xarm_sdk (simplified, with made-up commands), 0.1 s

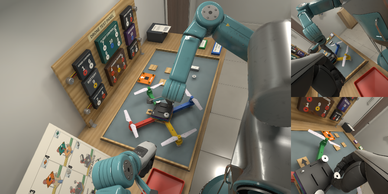R 460 -117 100, -1 0 -100, 39 -92 -1, 14, tips 16 33 124, 24 63 125, 6 61 124. L 396 195 182, 0 0 -100, -8 100 0, 0, tips 21 -44 80, 17 -47 124, 6 -43 74. Base. Camera 234 378 778, 38 -54 -75, -88 -47 -11
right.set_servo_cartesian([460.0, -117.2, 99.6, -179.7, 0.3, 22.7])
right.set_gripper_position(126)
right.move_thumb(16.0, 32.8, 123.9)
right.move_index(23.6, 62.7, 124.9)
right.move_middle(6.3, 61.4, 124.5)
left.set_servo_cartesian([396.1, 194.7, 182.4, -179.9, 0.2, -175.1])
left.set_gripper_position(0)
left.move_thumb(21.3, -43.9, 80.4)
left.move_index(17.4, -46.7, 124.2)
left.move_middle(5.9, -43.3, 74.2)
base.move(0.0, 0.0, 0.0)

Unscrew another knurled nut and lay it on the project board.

right.set_servo_cartesian([460.9, -118.7, 100.5, -179.7, 0.3, 52.2])
right.set_gripper_position(3)
right.move_thumb(15.4, 41.3, 121.9)
right.move_index(23.6, 58.8, 123.9)
right.move_middle(6.3, 58.6, 123.4)
left.set_servo_cartesian([396.2, 194.3, 182.4, -179.8, 0.3, -175.2])
left.move_thumb(21.9, -43.6, 79.8)
left.move_index(16.7, -48.0, 124.9)
left.move_middle(5.9, -43.3, 74.1)
base.move(0.1, 0.0, 0.0)
